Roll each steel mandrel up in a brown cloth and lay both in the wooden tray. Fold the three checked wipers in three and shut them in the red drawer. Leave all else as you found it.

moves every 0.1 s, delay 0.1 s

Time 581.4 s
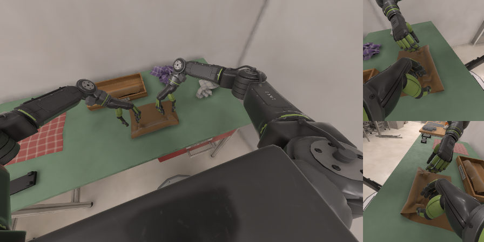C557 R480628346514589456403504478036t515521624i521572626m504572626r487573622l472575609e556572333 L438628331519589458412496453036t515479624i521427626m504427625r487427622l472425609e388564273 E480558

R503486499509502502500 L500487498507498504500
R503487499507502502500 L500488499506499504500
R502492499 L501493499504499502500
hold
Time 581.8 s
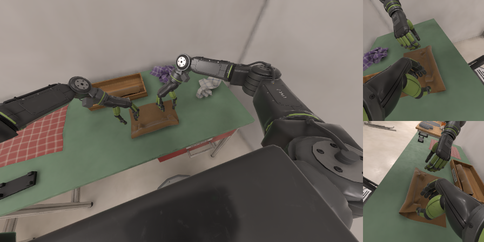C557 R481623347510594467402504482036t515521624i521572626m504572626r487573622l472575609e564568333 L437623331514594468413496450036t515479624i521427626m504427625r487427622l472425609e382559268 E480558

R500499499500500500500
L500499499
E502500
E518500
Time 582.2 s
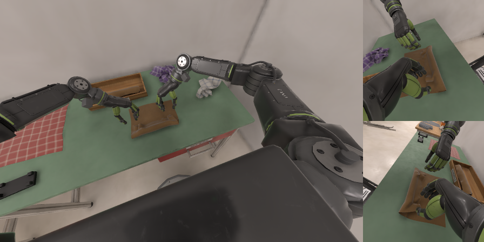C557 R481623347509594467402504482036t515521624i521572626m504572626r487573622l472575609e565568332 L437623331514594469414497450036t515479624i521427626m504427625r487427622l472425609e382558268 E480558

E547500
E581500
E608500
E619500
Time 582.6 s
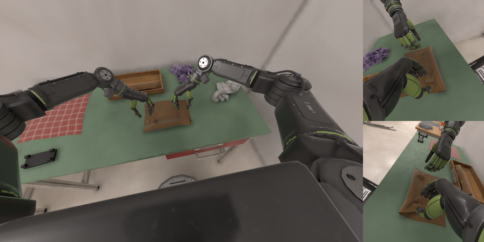C557 R500623348504594466400504498036t515521624i521572626m504572626r487573622l472575609e579568320 L454623339509594467407497464036t515479624i521427626m504427625r487427622l472425609e389558286 E489558

E612500
E588500
E554500
hold
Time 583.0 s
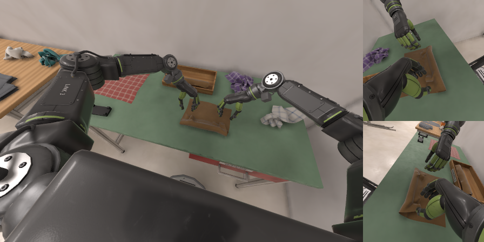C557 R552623334488594468410504544036t515521624i521572626m504572626r487573622l472575609e610568273 L507623348493594466401497511036t515479624i521427626m504427625r487427622l472425609e425558330 E517558

hold
hold
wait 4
Lt500504501i500494501m500498501r500501499
Lt500515502i501486502m500489502r501515492l502507499
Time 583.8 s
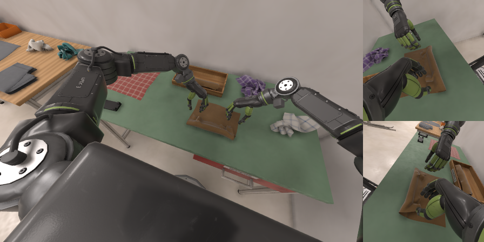C557 R561623329485594469415504552036t515521624i521572626m504572626r487573622l472575609e613568263 L517623346490594467402497520036t515479624i521427626m504427625r487427622l472425609e434558337 E522558

Lt500525500i502475500m501477501r501527476l505527488
Lt500526498i502477498m502473500r502528458l507534469
Lt500519497m502478499r504516459l505524457
Li501491498r501504473
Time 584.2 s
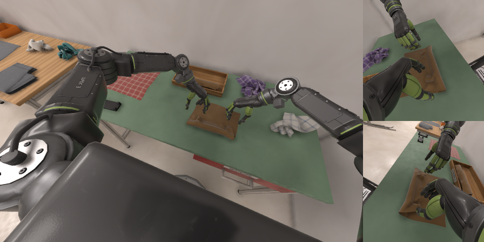C557 R561623329485594469415504552036t515521624i521572626m504572626r487573622l472575609e613568263 L517623346490594467402497520084t515503625i523403626m505405627r489456595l477454595e434558337 E522558

Lm500496499r500500488
Lr499500495l500500495
Ll500500498
Rt500496501i500506501m500503500r500499499 Lr500500499l500500498
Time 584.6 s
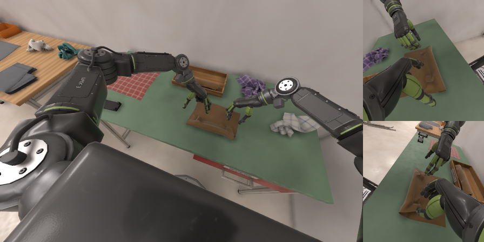C557 R561623329485594469415504552036t515521624i521572626m504572626r487573622l472575609e613568263 L517623346490594467402497520096t515512623i524394624m506394626r490460567l479462562e434558337 E522558

Rt500486502i501515502m500512502r501485492l502492499 Ll500500498
Rt500475500i502525500m501523501r501473476l505473488
Rt501475498i502523498m502527500r502472458l507466469 Ll500499499
Rt500481497m502521498r504484459l504476457
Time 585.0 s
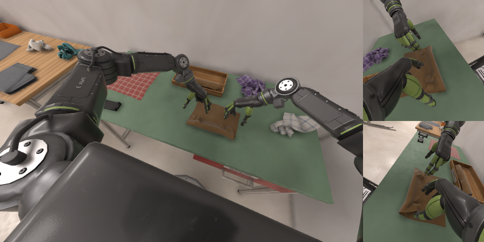C557 R561623329485594469415504552075t515502626i522593627m505590627r487549604l475554602e613568263 L517623346490594467402497520096t515512623i524394624m506394626r490460566l479462560e434558337 E522558

Rt500490498i501509498r501495473l502492468
Rr500500488l500500483
Rr500500495l500501494
R500499498500501500500t500508501i500491501m500493500 L499499499500499500500t500493501i500507501m500507499
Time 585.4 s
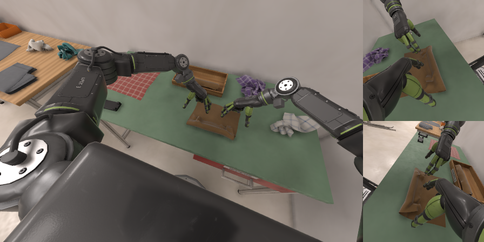C557 R561623329485594469415504552096t515488623i524606624m506606625r491540568l479539561e613568263 L517623346490594467402497520096t515512623i524394624m506394626r490460566l478461560e434558337 E522558

R500499497500504499500t500511501i500485501m500488500 L499499498501496500500t500488501i500512501m500512499
R500499496501507499500t500515501i500487500m500488500 L498499496501493500500t500487501i500514501m500512500
R499499496501510499500t500513500i500489500m500488500 L498498495501490500500t500488500i500512500m500513500
R499499495501511499500t500512500i500488500m500488500 L498498495502489501500t500488500i500512500m500513500
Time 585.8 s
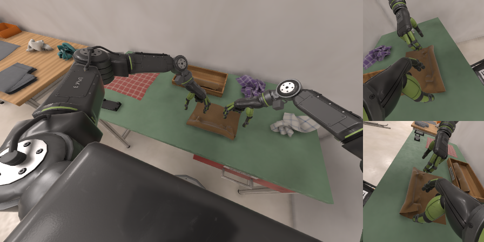C557 R561623328484594471419504559075t515502624i523590625m506593625r491540566l478539560e614568260 L517623346492594467401496513077t515499624i524408626m506407625r490460566l478461560e431558336 E522558

R499499495501511498500t500513500i500488500m500488500e507494491 L497498496502488501500t500488500i500511500m500512500
R499499495500512498500t500512500i500488500m500488500e507492491 L498498496502488500500t500488500i500511500m500512500
R498498495501513499500t500510500i500488500m500488500 L497499496502487501500t500489500i500512500m500512500
R499499495501514498500t500509500i500489500m500488500 L497499495502486501500t500490500i500512500m500512500
